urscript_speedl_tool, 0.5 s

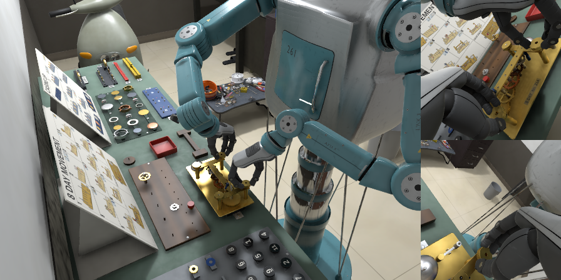R 8 630 796, 0 100 1, 73 -1 68, 17, tips 16 30 124, 24 61 125, 7 62 125. L 73 631 667, 0 100 0, 100 0 5, 16, tips 15 -31 124, 24 -64 125, 6 -61 125. Base. Camera 717, -2 59 81, 100 4 0

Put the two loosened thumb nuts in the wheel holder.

speedl(in_tool([0.000, 0.000, -0.030, 0.00, 0.00, 0.00]), a=5) # right
rq_move(250) # right
set_thumb([0.000, 0.000, 0.000]) # right
set_index([0.000, 0.000, 0.000]) # right
set_middle([0.000, 0.000, 0.000]) # right
speedl(in_tool([0.000, 0.000, -0.031, 0.00, 0.00, 0.00]), a=5) # left
rq_move(250) # left
set_thumb([0.001, 0.002, 0.000]) # left
set_index([0.000, 0.000, 0.000]) # left
set_middle([0.000, 0.000, 0.000]) # left
set_base([0.000, 0.000, 0.000])
